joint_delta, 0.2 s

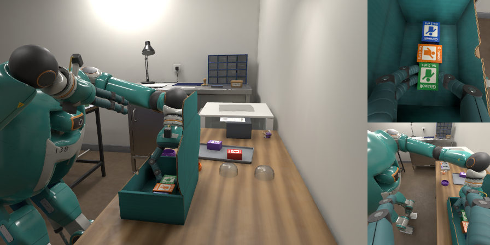R joints 52 67 9 115 132 -86 48, 384 -175 245, -14 88 -46, 99 17 2, 126, tips 0 -75 146, 12 74 147, -12 74 147. L joints 95 28 -54 80 -100 75 -110, 548 -107 34, 3 -48 -88, -100 -7 0, 35, tips 0 26 145, 12 -26 146, -12 -27 146. Torso joints 394. Base. Camera 772 -741 363, -26 93 -24, 96 26 -2

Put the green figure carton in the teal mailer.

L500500500500500500500485t500496499i500504499m500504499 B500500500
